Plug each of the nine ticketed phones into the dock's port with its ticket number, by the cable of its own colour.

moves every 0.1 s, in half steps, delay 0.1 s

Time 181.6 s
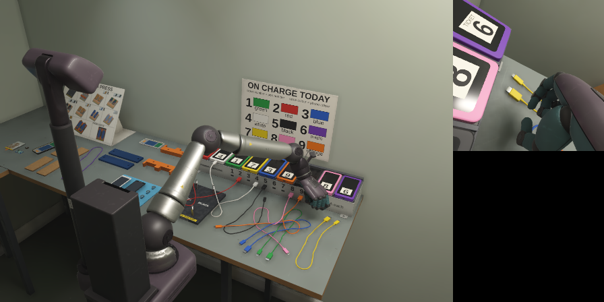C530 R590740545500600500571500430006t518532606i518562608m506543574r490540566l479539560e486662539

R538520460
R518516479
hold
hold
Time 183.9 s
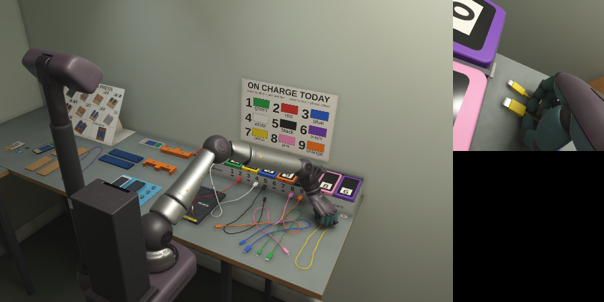C530 R595752539500600500568500427000t518537606i519557608m506543574r490540566l479539560e492670539

Rt500502500i501495500
Rt500503500i501495500
Rt500499500i500499500
Rt500504497i500496497m500500499r500500499l500500499
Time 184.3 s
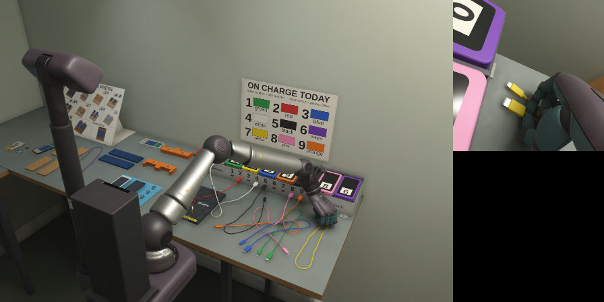C530 R595752539500600500568500427000t518538607i519553609m506543574r490540566l479539560e492670539

Ri501495497m500500498r500500498l500501498
hold
Rm500500498
Rr500500499l500500499
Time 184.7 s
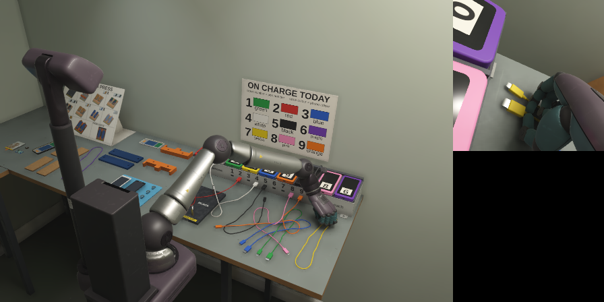C530 R595752539500600500568500427000t518538606i520553608m506543572r490540564l479540558e492670539

hold
Ri500496498
hold
R498494500
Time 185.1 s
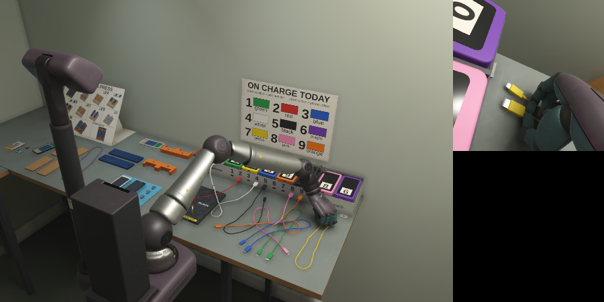C530 R595752540500600500568500427000t517538606i519553608m506543571r490540563l478540557e492670539

R496478499
R496454499
R494426501
R475418512500496500500
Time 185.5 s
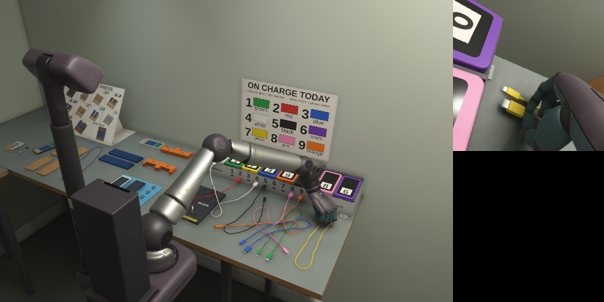C530 R594748540500600500568500427000t517538606i519553608m506543571r490540563l478540557e492668539

R448430531500490500500
R418454550500486500500
R399476561500484500500
R393490566500484502500
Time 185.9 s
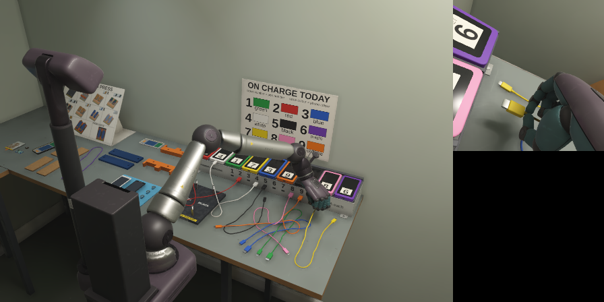C530 R585737546500600500572500431000t517538606i519553608m506543571r490540563l478540557e484659539

R391496566500484502500
R393500566502482502500
R395502564500482502500
R404510558500484502500
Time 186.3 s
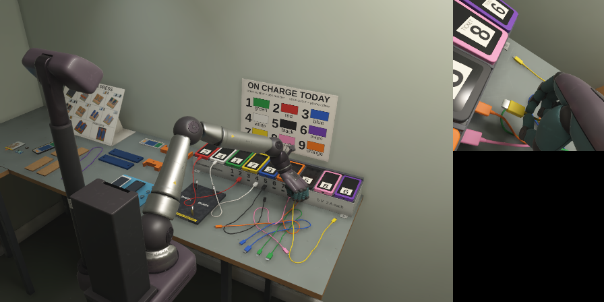C530 R565737559499600500580501440000t517538606i519553608m506543571r490540563l478540557e465652541

R422524549500488500500
R443540534
R462550521500496502500
R477544512
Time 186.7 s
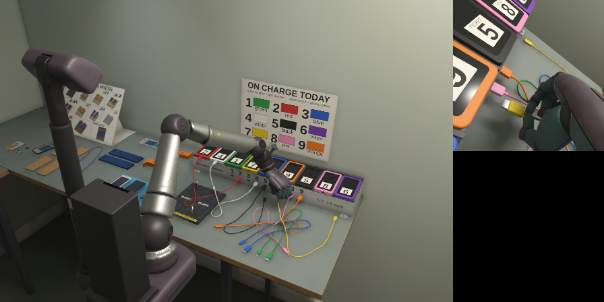C530 R553742566499600500583501444000t517538606i519553608m506543571r490540563l478540557e457653544

R489526504
hold
hold
hold
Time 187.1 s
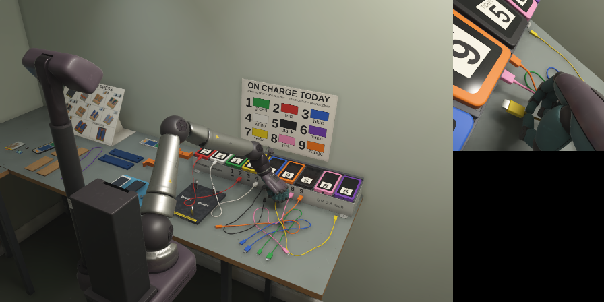C530 R552746567498600500583501444000t517538606i519553608m506543571r490540563l478540557e457654545

R504498509501500494500
R509498520500502488500
R511498526499502486500
R512498525496502487500
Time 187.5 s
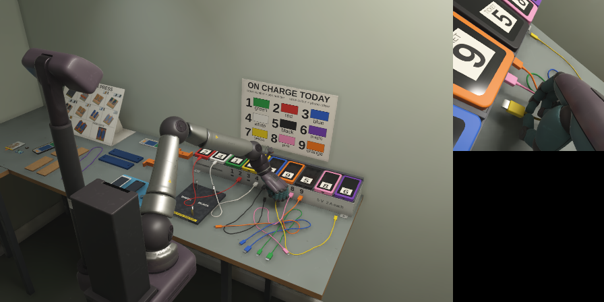C530 R553746569503600500583497444000t517538606i519553608m506543571r490540563l478540557e456656546

R511498518497502491500
R509500516
R508500514
R506498511
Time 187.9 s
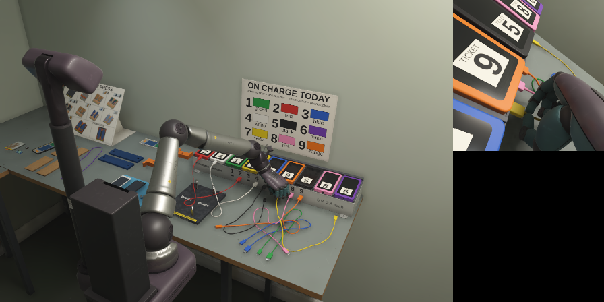C530 R555746573507600498582493443000t517538606i519553608m506543571r490540563l478540557e456660548

R505498507
hold
Rt502505498i501495497
hold
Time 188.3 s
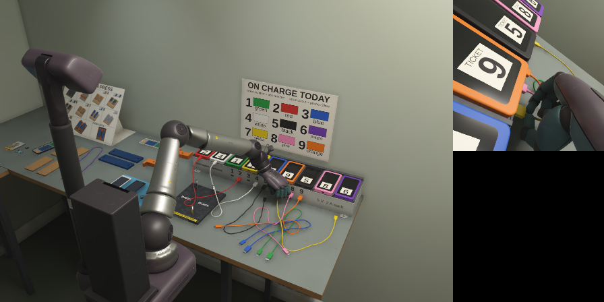C530 R556746573507600498582493443000t516539606i519553608m506543571r490540563l478540557e456660549

hold
Rt502507497i501493496m500500499r500501499l501500499
R501498506
R504498511
R505498517t503508496i502491495m500501498r500500499l500500499
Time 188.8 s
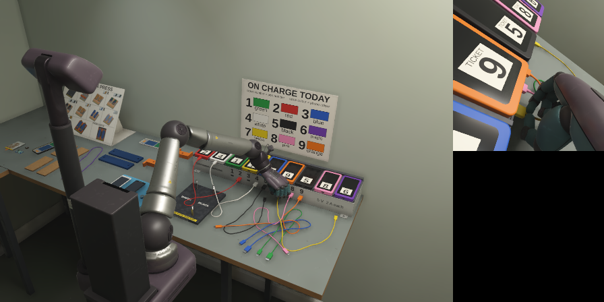C530 R556746573507600498582493443000t516539606i519553608m506543570r490541562l479540556e456661549

R507498519t503509495
R506498521t503510495i502490494r500500498l500501499
hold
R503498507t503511494i502488493m500500499l500500499
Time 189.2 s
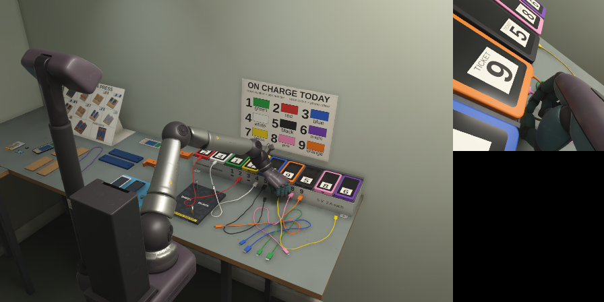C530 R556746575507600498582493443000t516540606i520553608m506544568r490541561l479540555e457662549

R502498500
R500498498t503512493i502487492l500500499
Rt503513492i502487491m500500499r499501499
hold
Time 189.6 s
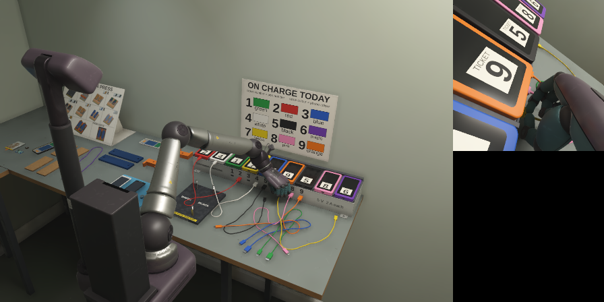C530 R556746575507600498582493443000t516540606i519553609m506544567r490541560l478540554e457661549

Rt504514491i503486490
hold
Rt504515490i503485489m500500499r500500499l501500499
Rl500500499
Rt503510493i502490492m500500501r500500501l501500501
Rt502501498i500501497m500500502r500500503l500500502
Rt502494500i499508499m500499508r500499504l501499506
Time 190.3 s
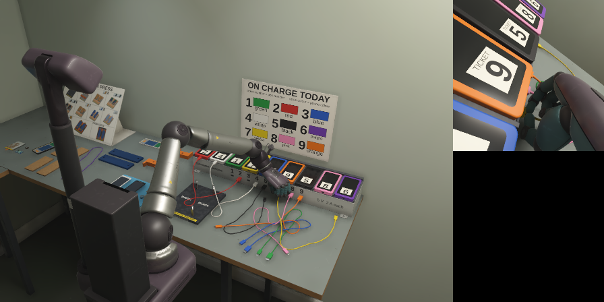C530 R556746575507600498582493443000t516539606i520553608m506544567r490541560l478540555e457661549

Rt501492501i498509500r500500502
Rt501492501i498509501m500500502r500500502l501499503
R500500498t501494501i499503501m500500501r500500502
Rt502497501m500500501r500500502
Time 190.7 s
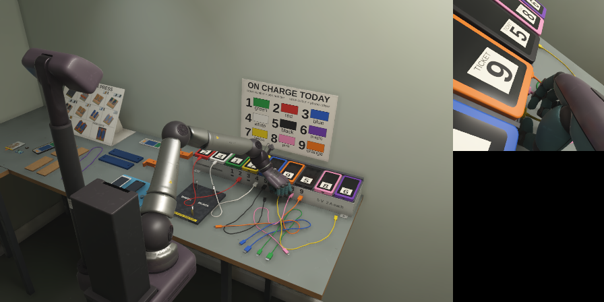C530 R556746575507600498582493443008t517531606i518563608m506543573r490541564l479539559e457661549

Rt501500500i500499500r500500502
Rt500502500
Rr500499501
Ri500499500
R500496498500498500500
R500488498501490506500
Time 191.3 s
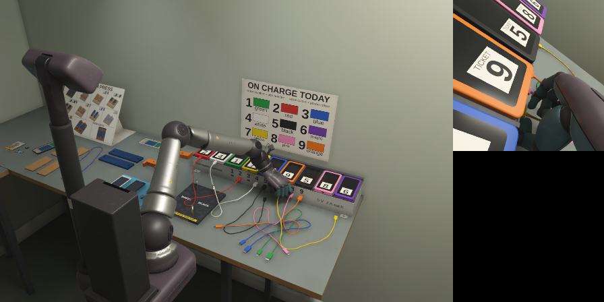C530 R556746575507600498582493443006t518532607i518562608m506543574r490540566l479539559e457661549

R498478498504480513500
R481468492504472513500
R460464487503466509500
R436474482499460504500
